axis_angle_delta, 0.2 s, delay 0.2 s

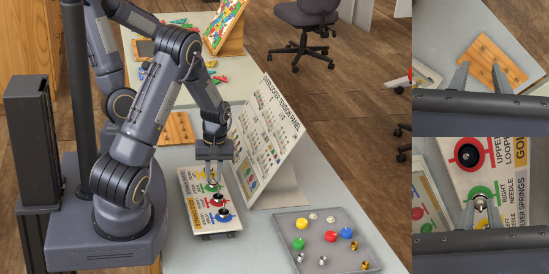R 326 90 927, -1 -1 -100, -100 8 1, 21. L 201 420 1042, 0 0 -100, -66 75 0, 39. Base. Camera 118 -1280 1839, 12 87 -49, 99 -12 1

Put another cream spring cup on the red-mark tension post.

right position: 0.5 -2.2 3.6; rotation: 0.15 -0.16 0.98 1.1; gripper: 2.5
left position: -0.1 0.0 0.0
base: 0.0 0.0 0.0
